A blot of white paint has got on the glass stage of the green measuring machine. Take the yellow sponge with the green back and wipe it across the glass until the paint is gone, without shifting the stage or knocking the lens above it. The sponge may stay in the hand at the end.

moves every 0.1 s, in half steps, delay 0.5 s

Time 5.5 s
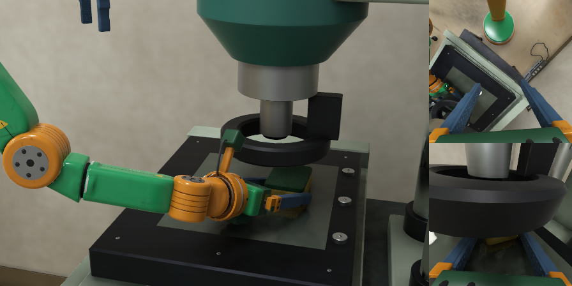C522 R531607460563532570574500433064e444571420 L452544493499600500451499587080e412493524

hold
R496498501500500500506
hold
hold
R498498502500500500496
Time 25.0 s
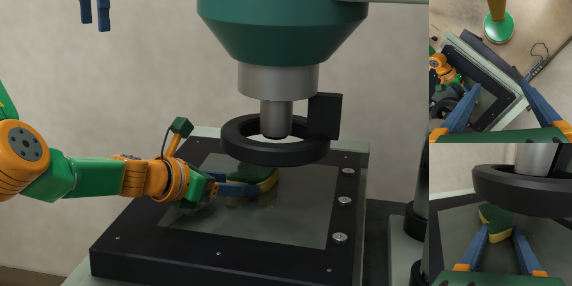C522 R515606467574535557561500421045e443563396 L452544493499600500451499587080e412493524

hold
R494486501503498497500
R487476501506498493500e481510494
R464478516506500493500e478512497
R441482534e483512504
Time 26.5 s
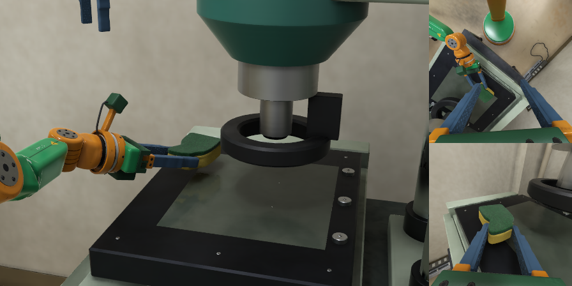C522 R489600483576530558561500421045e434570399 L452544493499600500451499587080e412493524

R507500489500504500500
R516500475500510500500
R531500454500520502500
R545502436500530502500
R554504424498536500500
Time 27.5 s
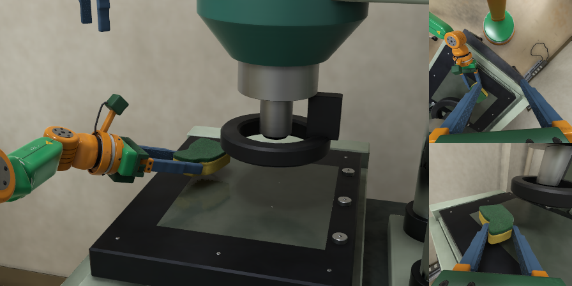C522 R495600473584531544547501412045e432570399 L452544493499600500451499587080e412493524

R550506421500536502500
R544508432499532504500
R526518465498522508500
R512526494499510512500
R504518511500502510500
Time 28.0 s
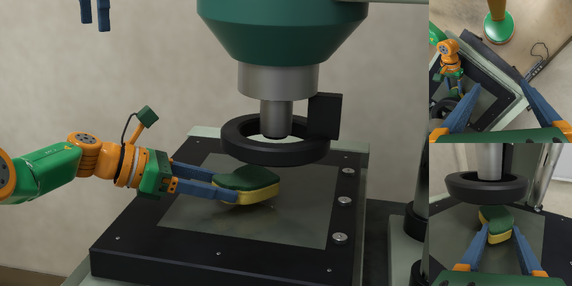C522 R511601450594532513513501401045e432569398 L452544493499600500451499587080e412493524

R500506516
R502502519
R504502519500500500500
R502502519
R502500519
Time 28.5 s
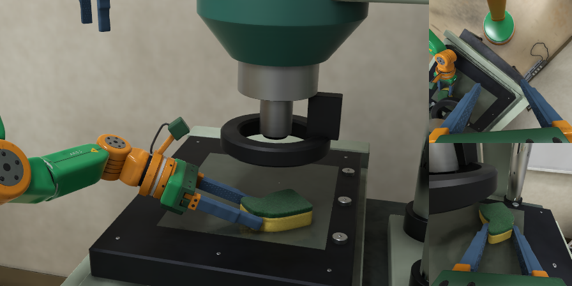C522 R519605439592538494494500400045e435570402 L452544493499600500451499587080e412493524

R502500517
R502500519
R502500519
R502500519
R502500517
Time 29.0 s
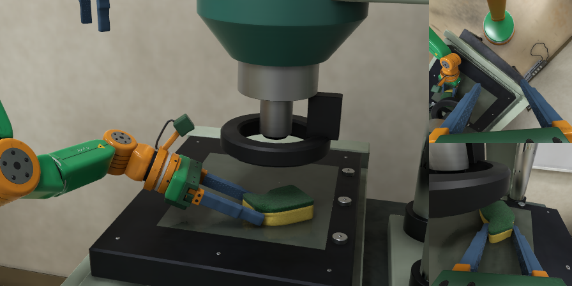C522 R520606443592539494493500400045e437572406 L452544493499600500451499587080e412493524

R502500517
R504500519
R504500519
R502500517
R502500519
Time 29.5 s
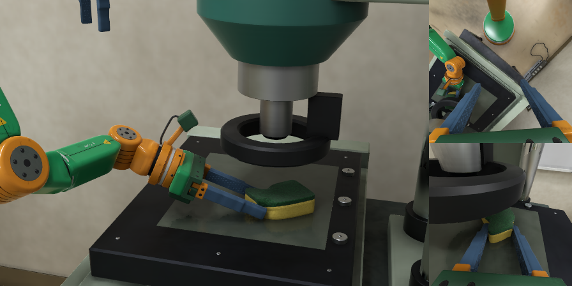C522 R521606448592539494493500400045e438573411 L452544493499600500451499587080e412493524

R502500519
R502500517
R502500517
R502500519
R502500519
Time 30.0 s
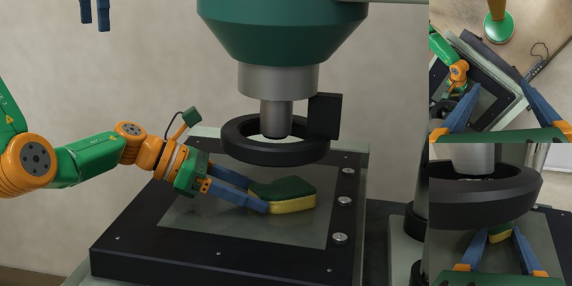C522 R523606453592539494493500400045e440573415 L452544493499600500451499587080e412493524

R502500517
R502500519
R502500519
R500500518
R498502516
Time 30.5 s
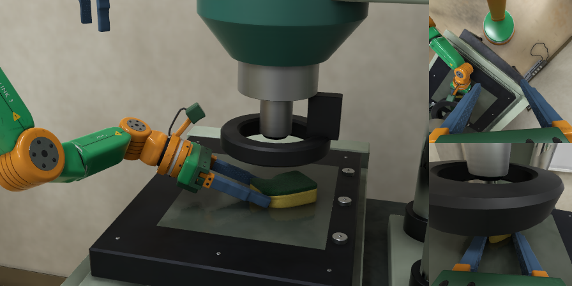C522 R524606458592539494493500400045e441573420 L452544493499600500451499587080e412493524

R498500516
R498500518
R496500518
R494500517
R494500517
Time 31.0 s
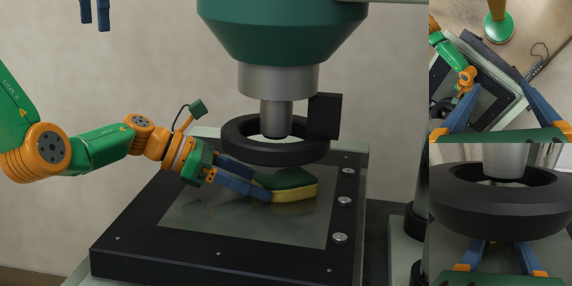C522 R525606462592539494493500400045e442573425 L452544493499600500451499587080e412493524

R495500515
R493500515
R493500515
R493500515
R493500515
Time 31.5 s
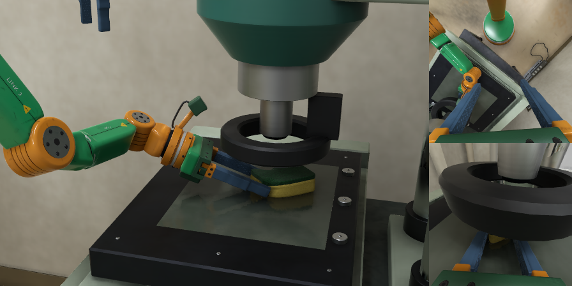C522 R525606467592539494493500400045e442572429 L452544493499600500451499587080e412493524

R493500515
R493500515
R493500515
R492500517
R492500517
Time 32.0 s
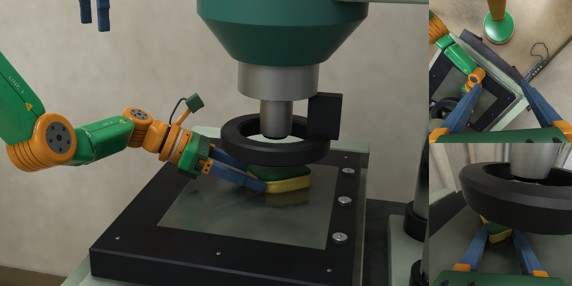C522 R523606471592539494494500400045e442572432 L452544493499600500451499587080e412493524

R495500515
R495502513
R493502513
R494500507500500500500
hold
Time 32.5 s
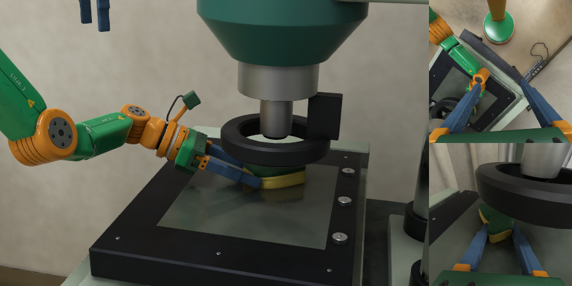C522 R522606475592539494494500400045e442571436 L452544493499600500451499587080e412493524

hold
hold
R500490500501500494500
R497478497500500490500
R471476493500500492500
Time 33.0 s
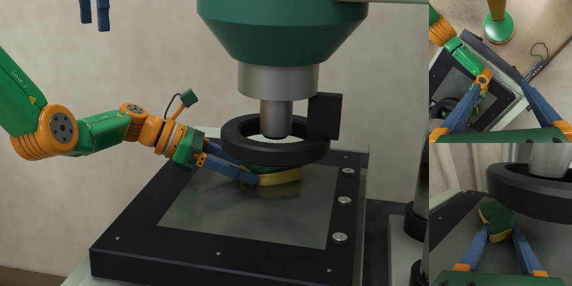C522 R521606478592539494493500400045e441571439 L452544493499600500451499587080e412493524

R443482491499500494500
R427488488
R419492488
R417494487
R419496488
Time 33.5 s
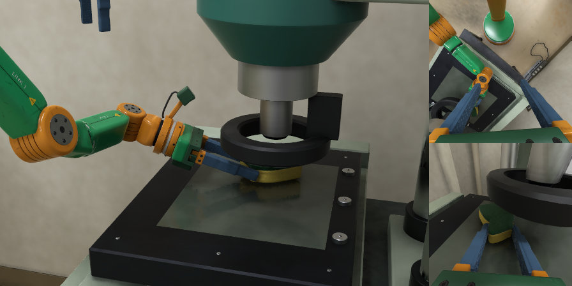C522 R520604478594535494494500400045e441571438 L452544493499600500451499587080e412493524

R417496488
R417496488
R419496488
R419496488
R421496488
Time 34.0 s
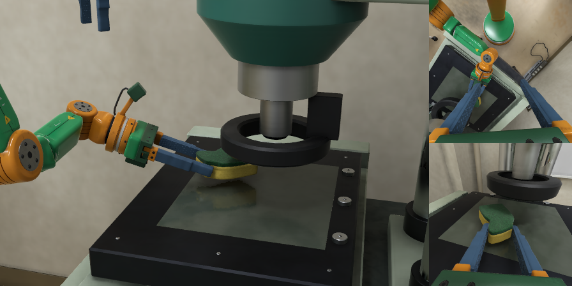C522 R499601475594533495494500400045e431577431 L452544493499600500451499587080e412493524

R426498490
R446498492
R466498495
R484500497
R495500497
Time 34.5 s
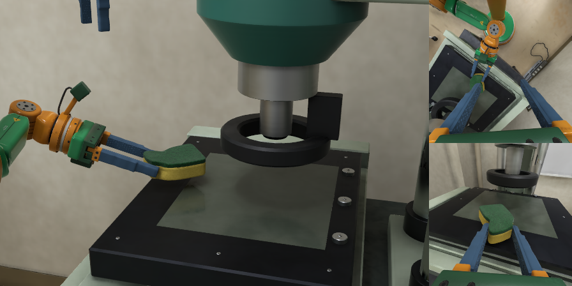C522 R476599473594533495494500400045e418579426 L452544493499600500451499587080e412493524

hold
hold
R498500500
hold
hold
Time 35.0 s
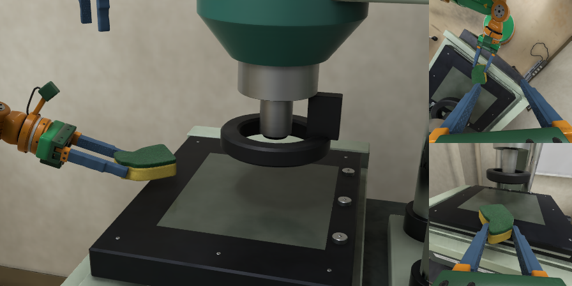C522 R466599472595532494494500400045e412579424 L452544493499600500451499587080e412493524

hold
hold
hold
hold
hold
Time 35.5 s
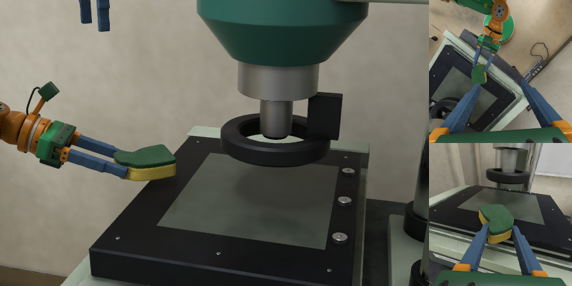C522 R466599472595532494494500400045e411579424 L452544493499600500451499587080e412493524

hold
hold
hold
hold
hold
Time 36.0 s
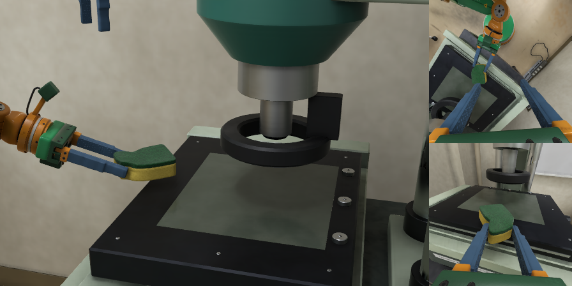C522 R466599472595532494494500400045e411579425 L452544493499600500451499587080e412493524

hold
hold
hold
hold
hold
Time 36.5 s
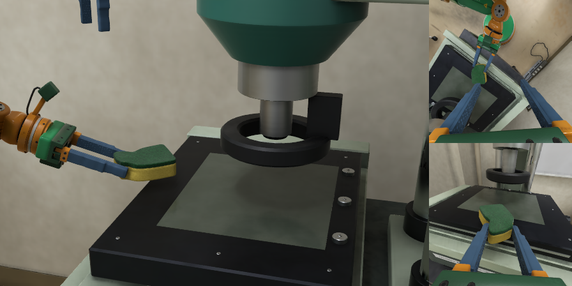C522 R466599472595532494494500400045e411579425 L452544493499600500451499587080e412493524

done
